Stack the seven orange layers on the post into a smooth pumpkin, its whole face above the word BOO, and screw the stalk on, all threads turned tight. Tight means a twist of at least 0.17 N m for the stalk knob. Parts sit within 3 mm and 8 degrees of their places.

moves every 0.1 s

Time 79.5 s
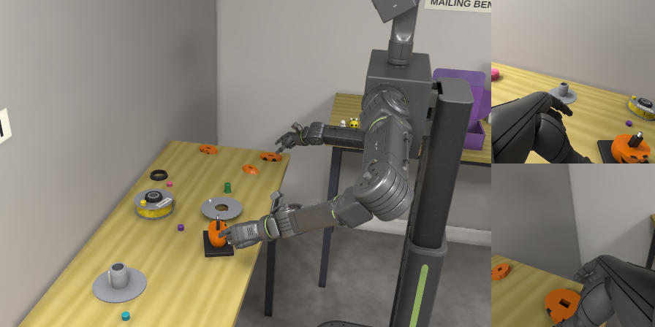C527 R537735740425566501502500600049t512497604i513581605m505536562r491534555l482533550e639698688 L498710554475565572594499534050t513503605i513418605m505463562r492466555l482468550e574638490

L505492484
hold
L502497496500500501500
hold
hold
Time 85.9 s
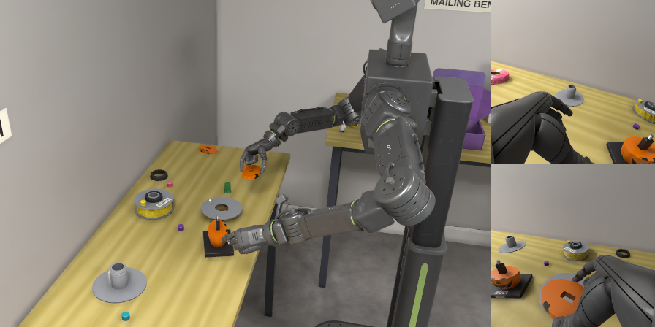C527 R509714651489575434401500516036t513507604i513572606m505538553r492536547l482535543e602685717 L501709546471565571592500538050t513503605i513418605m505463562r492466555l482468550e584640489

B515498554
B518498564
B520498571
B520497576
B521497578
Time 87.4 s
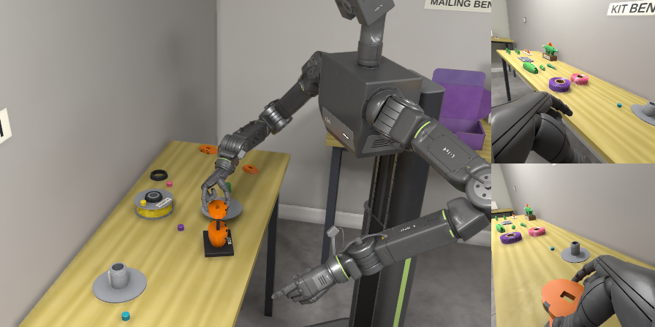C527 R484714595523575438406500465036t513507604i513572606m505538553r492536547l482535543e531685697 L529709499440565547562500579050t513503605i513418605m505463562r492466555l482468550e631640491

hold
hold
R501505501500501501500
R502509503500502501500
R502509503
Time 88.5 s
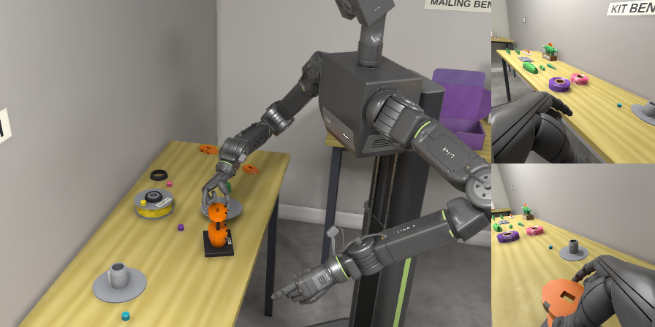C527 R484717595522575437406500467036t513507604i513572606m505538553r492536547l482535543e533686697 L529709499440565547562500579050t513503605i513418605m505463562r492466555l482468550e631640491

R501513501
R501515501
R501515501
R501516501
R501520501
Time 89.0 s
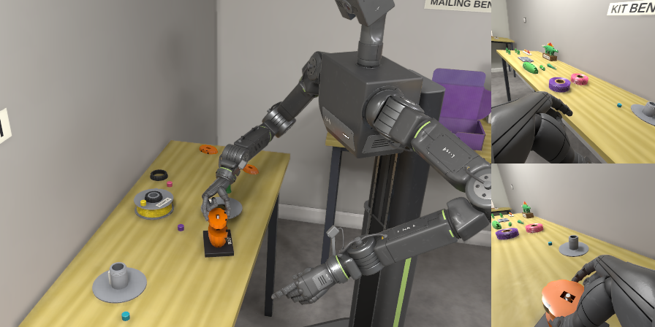C527 R484723595522575437406500467036t513507604i513572606m505538553r492536547l482535543e534687696 L529709499440565547562500579050t513503605i513418605m505463562r492466555l482468550e631640491

R501523501
R501522501
R500517501
R501510501
R501505501
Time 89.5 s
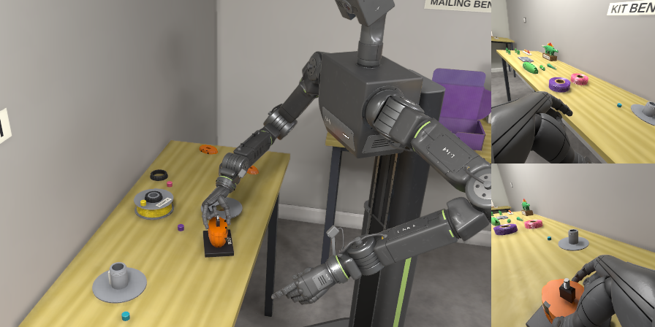C527 R484730595522575437406500467036t513507604i513572606m505538553r492536547l482535543e535689695 L529709499440565547562500579050t513503605i513418605m505463562r492466555l482468550e631640491

hold
hold
R500500501498500500500t500508500i500492500
R500500501497500499500t500503500i500497500
R500500501496500499500t500499500i500501500
R500499502496500499500t500499500
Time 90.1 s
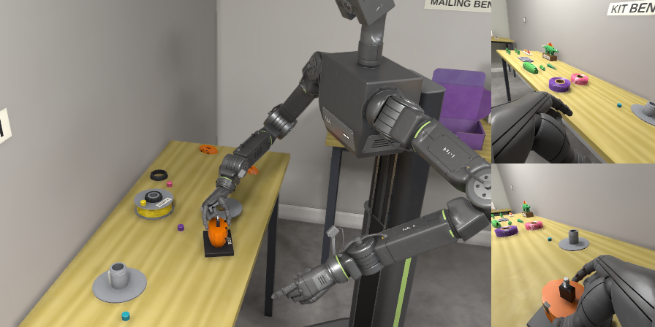C527 R484730595522573435406499467038t513505604i513574606m505538553r492536547l482535543e535689695 L529709499440565547562500579050t513503605i513418605m505463562r492466555l482468550e631640491

R499492508t500498500i500502500
R497485517498502500500t500498500i500503500
R495480537499508500500t500495500i500505500m500500501r500499501l500500501
R495481556499516500500m500499505r500498503l500499503
R496489573499525499500i500502500r500499505
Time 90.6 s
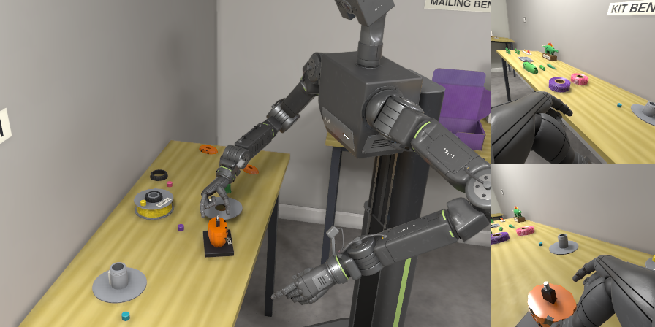C527 R482725606516571432403499476045t513500604i513579606m505537555r492534549l481534545e538685702 L529709499440565547562500579050t513503605i513418605m505463562r492466555l482468550e631640491

R498496583499532500500m500500505r500499504l501498504
R499503588499536500500m500500505l500500503
R499506590499538501500r500500502
R499507591499539501500m500499503r500500502l500500501
R500508592499540501500l500500501
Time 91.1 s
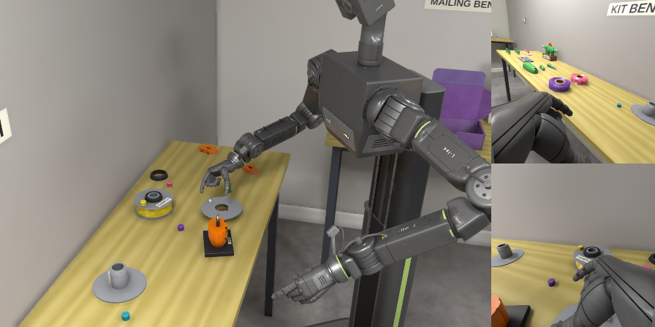C527 R479725639483569430403499522046t513499604i513579606m505537561r492534553l482534548e564685711 L529709499440565547562500579050t513503605i513418605m505463562r492466555l482468550e631640491

R500508593499540500500r500500503l501499502e568508478
R501509593499540500500m500500501r500500502e558510471
R500509592500540500500e547513465
R500509591500540501500e537517459
R500509590500540501500e525519456
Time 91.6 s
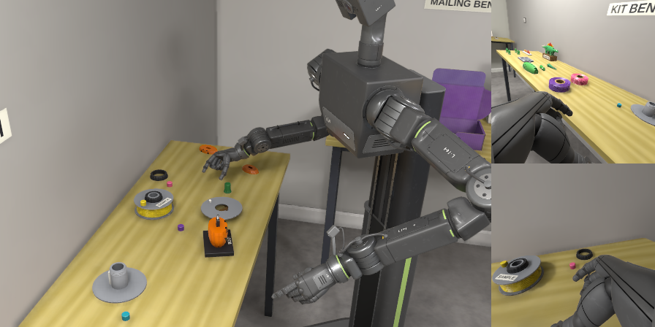C527 R476728674451568446426500568046t513499604i513579606m505537563r492534555l482533550e586688702 L529709499440565547562500579050t513503605i513418605m505463562r492466555l482468550e631640491

R500509589500540501500e513521454
R500509588500541501500e501522456
R499509588499541501500e490520466
R498510587499541501500e480517476
R498509587500540501500e471515485
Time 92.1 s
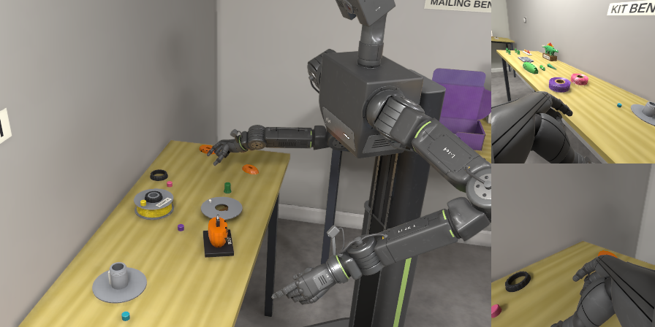C527 R474731709429567478470500595046t513499604i513579606m505537563r492534555l482533550e587695689 L529709499440565547562500579050t513503605i513418605m505463562r492466555l482468550e631640491

R497508588500540501500e462515486
R497508587500540502500e453515486
R496508585500539502500e445513486
R496508579500537501500e439510486
R497507566500532501500
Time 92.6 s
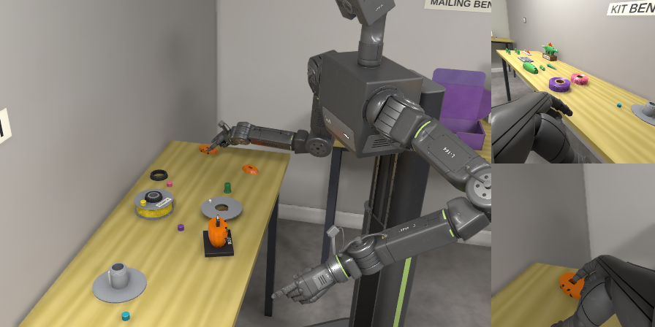C527 R471734743426565514519500598046t513499604i513579606m505537563r492534555l482533550e570700685 L529709499440565547562500579050t513503605i513418605m505463562r492466555l482468550e631640491

R498505550500525500500
R499504530500516500500
R500502515
hold
hold
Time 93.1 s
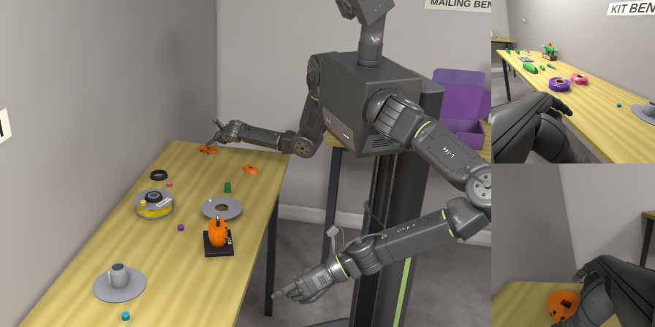C527 R470735753429565527536500593046t513499604i513579606m505537563r492534555l482533550e558700683 L529709499440565547562500579050t513503605i513418605m505463562r492466555l482468550e631640491

hold
hold
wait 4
R497506505499500497500
R494512511498500494500
R492520516496500491500
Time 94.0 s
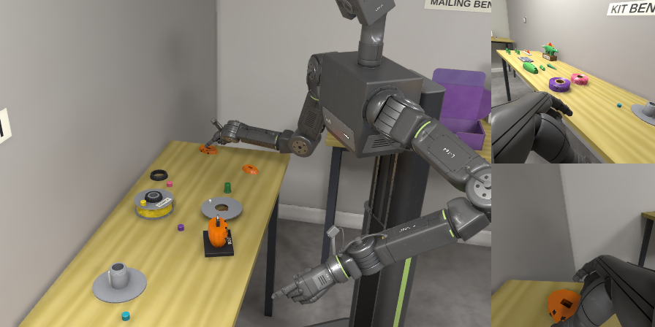C527 R469737755432568527536500593046t513499604i513579606m505537563r492534555l482533550e556700684 L529709499440565547562500579050t513503605i513418605m505463562r492466555l482468550e631640491

R492525517496500490500
R494526513
R497522507
R500514503499500498500
hold
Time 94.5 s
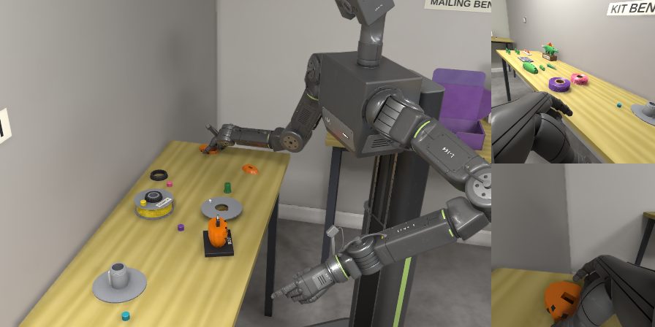C527 R467746758437574525536500593046t513499604i513579606m505537563r492534555l482533550e549697687 L529709499440565547562500579050t513503605i513418605m505463562r492466555l482468550e631640491

R501502500
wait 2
Rt500504500i500498500
Rt500509500i500493500
Rt500513500i500489500
Ri500489500
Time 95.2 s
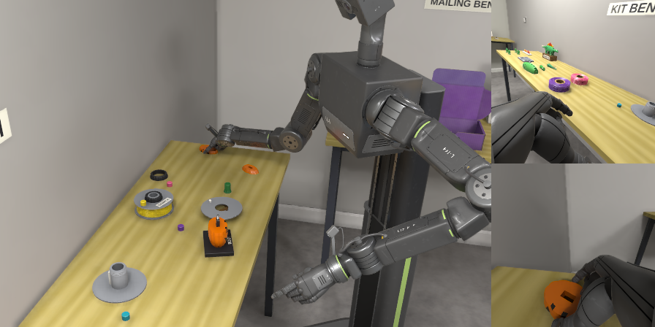C527 R467746758438574524536500593035t513507604i513572606m505537563r492534555l482533550e549697687 L529709499440565547562500579050t513503605i513418605m505463562r492466555l482468550e631640491

Rt500503500i500498500m500500499
Rt500506500i500495500m500500498r500500498l500500498
R501498501t500509500i500492500m500500497
R501490501m500500497r500500497l501500498
R501481497500499500500t501511499i501489499m500500497l501500498
R503474480500491500500m500500497r500500498e527505499
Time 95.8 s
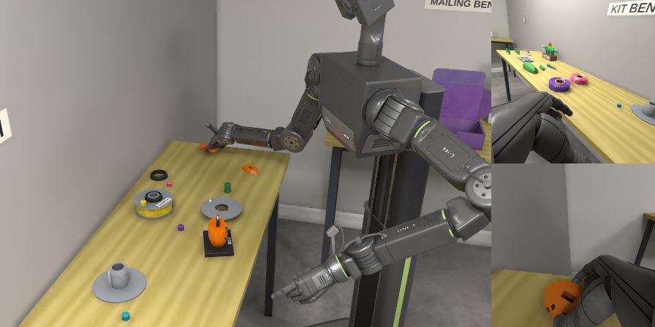C527 R467743758438574524536500593032t513509605i513571606m505537558r492534552l483533547e549697687 L529709499440565547562500579050t513503605i513418605m505463562r492466555l482468550e631640491

R505473459500482500500r500500498l500500498e544508496
R507477439500472500500m500500497r500500498l500500498e559507496
R508481426500466501500e564503498
R508484418500463500500m500500498r500500498l500500498e563497503
R508485415499461500500m500500498r500500498e558491510
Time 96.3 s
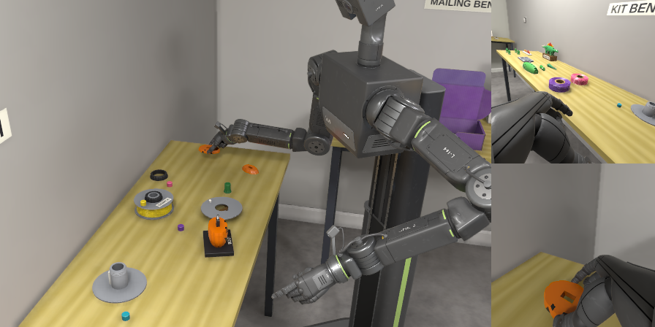C527 R470734733433574501500499600032t513509605i513570605m505537555r492533550l482533545e569699687 L529709499440565547562500579050t513503605i513418605m505463562r492466555l482468550e631640491

R507486414499461500500e552486516
R507487414499460500500e544482522
R507487414499460500500m500501499r499501499l500501499e535478527
R507487414499460500500e525476532
R507487414499461500500e515476535
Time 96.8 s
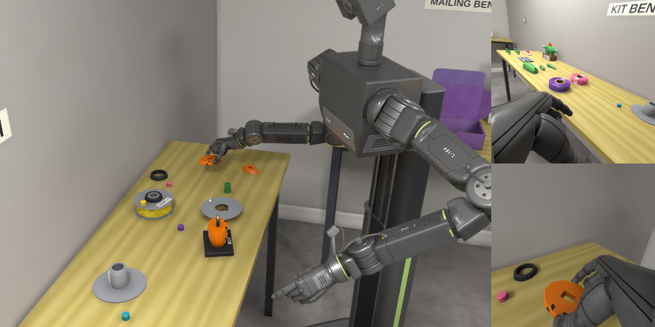C527 R473729699442575468451499587032t513509605i513570605m505538553r491534548l482534543e585693694 L529709499440565547562500579050t513503605i513418605m505463562r492466555l482468550e631640491

R506488414498461500500
R506488414498461500500r500501499l500501499
R506487414499460500500
R506486414499460500500e470478539
R506486414499460500500e458479537
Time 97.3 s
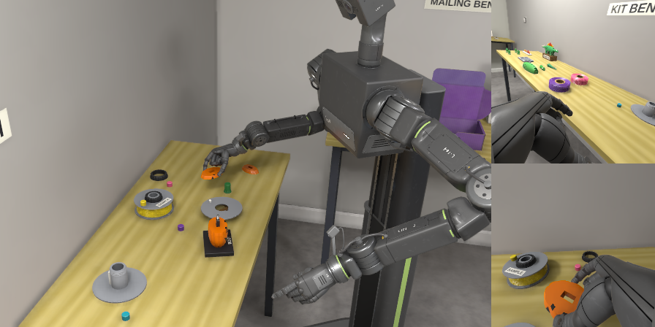C527 R476724665465574443414499552032t513509605i513570605m505538553r491535547l482535543e582686707 L529709499440565547562500579050t513503605i513418605m505463562r492466555l482468550e631640491

R506487414499460499500
R505487414499461499500
R505487415500461499500
R505486415500461500500
R505486415500461500500
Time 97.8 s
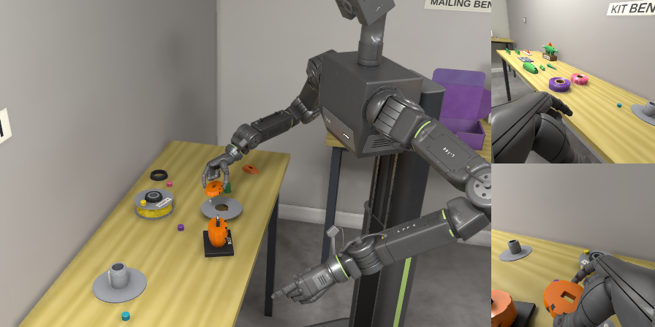C527 R480719631498574433400500503032t513509605i513570605m505538553r491535547l482535543e560682714 L529709499440565547562500579050t513503605i513418605m505463562r492466555l482468550e631640491

R505487415500462500500
R505490417500468500500
R505495422500475500500
R505498434
R504501449
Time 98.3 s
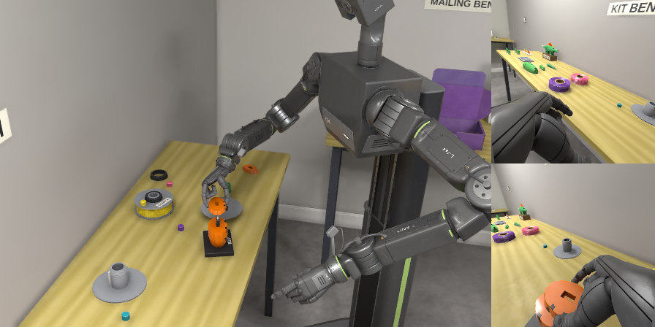C527 R483716601522574437405500468032t513509605i513570605m505538553r491535547l482535543e537685702 L529709499440565547562500579050t513503605i513418605m505463562r492466555l482468550e631640491

R503501468
hold
hold
hold
hold
